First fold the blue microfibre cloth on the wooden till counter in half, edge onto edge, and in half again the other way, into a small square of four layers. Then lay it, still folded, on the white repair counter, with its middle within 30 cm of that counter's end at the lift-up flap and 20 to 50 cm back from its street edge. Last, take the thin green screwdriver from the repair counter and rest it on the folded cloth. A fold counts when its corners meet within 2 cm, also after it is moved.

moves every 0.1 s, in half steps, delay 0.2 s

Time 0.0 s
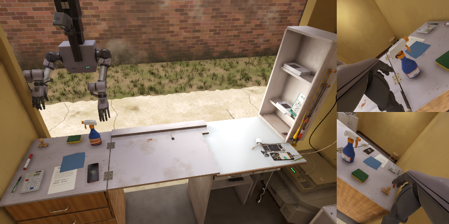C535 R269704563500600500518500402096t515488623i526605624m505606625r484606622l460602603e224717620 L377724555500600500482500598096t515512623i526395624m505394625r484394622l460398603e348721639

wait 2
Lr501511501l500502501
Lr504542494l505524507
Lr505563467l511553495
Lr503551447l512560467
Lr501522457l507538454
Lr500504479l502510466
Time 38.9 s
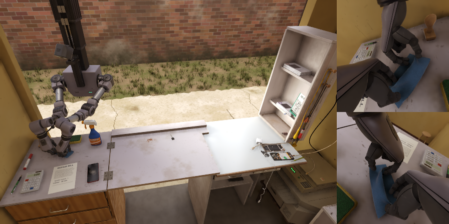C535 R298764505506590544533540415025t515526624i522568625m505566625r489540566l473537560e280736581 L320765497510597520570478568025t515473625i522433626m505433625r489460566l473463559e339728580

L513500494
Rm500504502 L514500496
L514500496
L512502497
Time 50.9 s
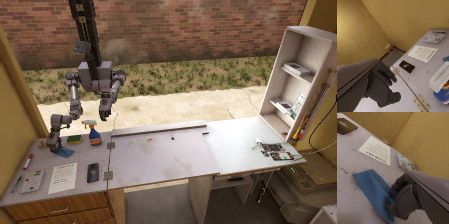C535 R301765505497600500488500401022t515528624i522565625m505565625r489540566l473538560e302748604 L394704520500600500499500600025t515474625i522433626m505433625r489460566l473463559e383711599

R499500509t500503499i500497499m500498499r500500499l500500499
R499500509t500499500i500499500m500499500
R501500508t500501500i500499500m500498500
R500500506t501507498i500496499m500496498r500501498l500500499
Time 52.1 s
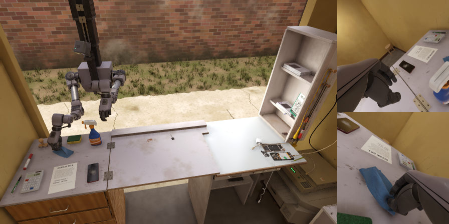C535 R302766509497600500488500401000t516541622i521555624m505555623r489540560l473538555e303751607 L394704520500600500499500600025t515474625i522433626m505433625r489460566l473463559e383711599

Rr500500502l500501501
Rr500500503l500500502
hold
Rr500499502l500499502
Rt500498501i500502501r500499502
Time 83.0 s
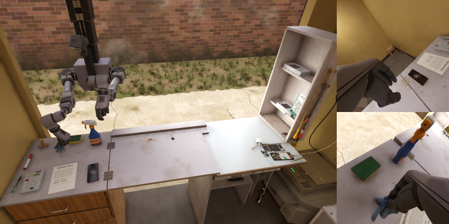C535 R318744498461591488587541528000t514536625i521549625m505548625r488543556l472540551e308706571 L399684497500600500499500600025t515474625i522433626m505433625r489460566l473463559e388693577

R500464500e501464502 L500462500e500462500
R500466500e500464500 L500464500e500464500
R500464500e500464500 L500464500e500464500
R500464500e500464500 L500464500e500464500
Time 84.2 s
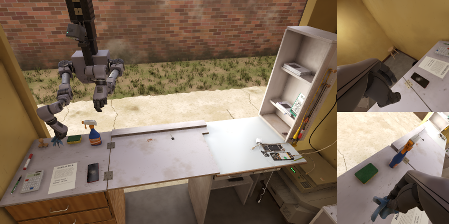C535 R318729498461591488587541528000t514536625i521549625m505548625r488543556l472540551e308689571 L399669497500600500499500600025t515474625i522433626m505433625r489460566l473463559e388677577

R494502502499506498500
R491506504498514494500
R482512505499524492500
R481514505500528489500
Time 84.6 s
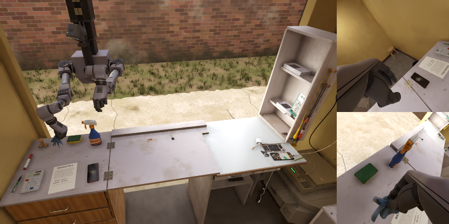C535 R317730499462592489589539523000t514536625i521549625m505548625r488543556l472540551e307692572 L399669497500600500499500600025t515474625i522433626m505433625r489460566l473463559e388676577

R476516505499532487500
R476516505499534485500
R477518507499536485500
R475518507497536486500
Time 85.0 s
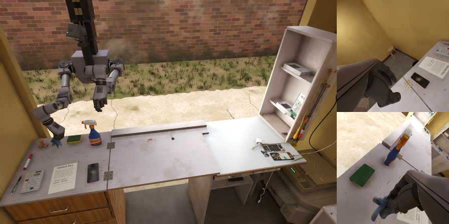C535 R313732500467594495594533506000t514536625i521549625m505548625r488543556l472540551e304698573 L399669497500600500499500600025t515474625i522433626m505433625r489460566l473463559e388676577

R475518507497534486500
R475518507499536485500
R476516509499536487500
R476516511498534488500
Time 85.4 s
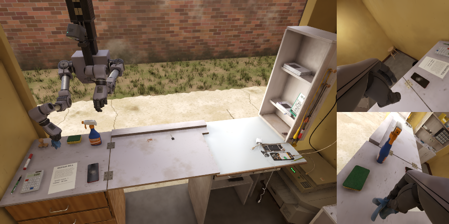C535 R308736501477597501595523481000t514536625i521549625m505548625r488543556l472540551e298709577 L399669497500600500499500600025t515474625i522433626m505433625r489460566l473463559e388676577

R476514516498534488500
R475514518498536488500
R476512520496536489500
R477512524496536491500
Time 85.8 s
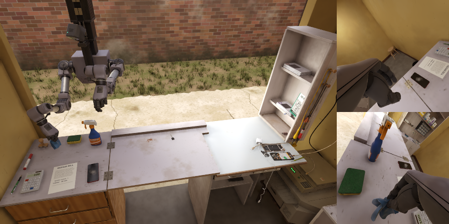C535 R303740505487599504588513454000t514536625i521549625m505548625r488543556l472540551e291721584 L399669497500600500499500600025t515474625i522433626m505433625r489460566l473463559e388676577

R477510528495536493500
R478508532495536493500
R479506536495536493500
R478506538496536495500
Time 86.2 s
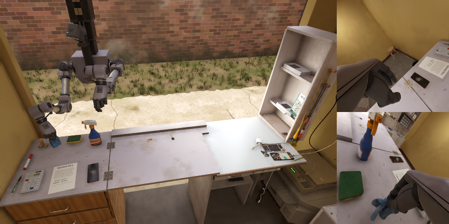C535 R299742510494600503574506433000t514536625i521549625m505548625r488543556l472540551e287731593 L399669497500600500499500600025t515474625i522433626m505433625r489460566l473463559e388676577

R479504540496536495500
R480504542496536495500
R478504549495536498500
R479506557495536498500
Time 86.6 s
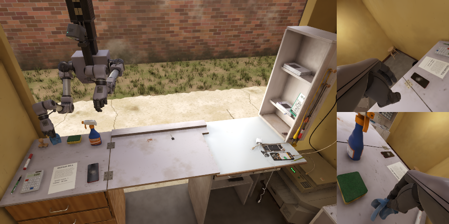C535 R295742517498600501557502418000t514536625i521549625m505548625r488543556l472540551e286737601 L399669497500600500499500600025t515474625i522433626m505433625r489460566l473463559e388676577

R478506566497536497500
R476504578497536497500
R477504592497534499500
R480506600500530500500
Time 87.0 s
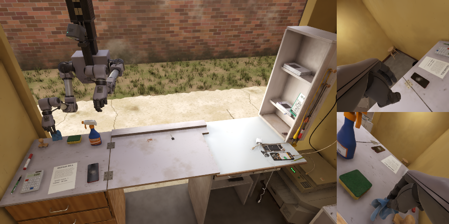C535 R291743530501600497533497406000t514536625i521549625m505548625r488543556l472540551e287745614 L399669497500600500499500600025t515474625i522433626m505433625r489460566l473463559e388676577

R483510601502526499500
R485514589504522500500
R489528560509514501500
R494540530513506501500
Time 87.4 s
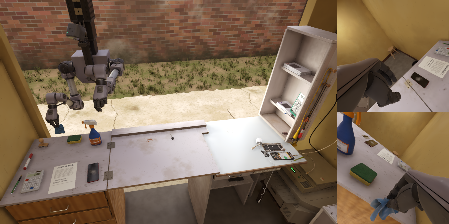C535 R286745550501600496512496401000t514536625i521549625m505548625r488543556l472540551e293750632 L399669497500600500499500600025t515474625i522433626m505433625r489460566l473463559e388676577

R497546510516502502500
R501544502516500502500
R502528499
hold
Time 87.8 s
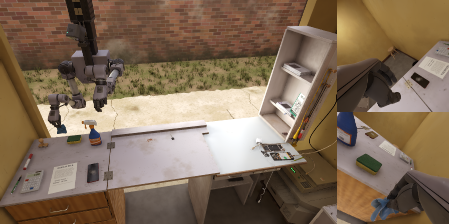C535 R285753556500600505507505400000t514536625i521549625m505548625r488543556l472540551e295751640 L399669497500600500499500600025t515474625i522433626m505433625r489460566l473463559e388676577

R500502500
hold
R500500500
hold
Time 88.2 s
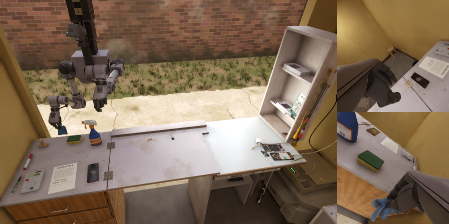C535 R285755556499600507508507401000t514536625i521549625m505548625r488543556l472540551e294752641 L399669497500600500499500600025t515474625i522433626m505433625r489460566l473463559e388676577

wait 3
R500516496504500500500
R501532491506500500500
R503536486506500500500
R504530481504500500500
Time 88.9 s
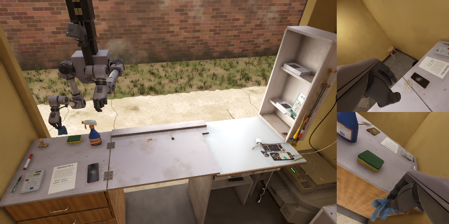C535 R285757556499600509508509401000t514536625i521549625m505548625r488543556l472540551e293752640 L399669497500600500499500600025t515474625i522433626m505433625r489460566l473463559e388676577

R504518477504500500500
R505508473504500500500
R506502470504500500500
R506500472
